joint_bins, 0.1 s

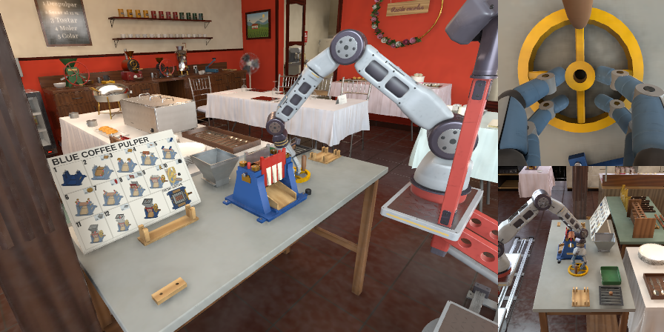R joints -18 46 97 -21 49 -132, 838 106 22, -8 -32 -95, -97 24 0, 30, tips 19 -23 147, 18 23 147, -18 24 146, -18 -24 147. Torso joints 369. Base. Camera 108 1061 550, 67 -64 -38, -70 -71 -3

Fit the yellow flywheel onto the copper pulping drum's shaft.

128 128 128 128 128 128 51 128 125 127 128 130 128 128 127 128 128 129 128 128 128 128 128
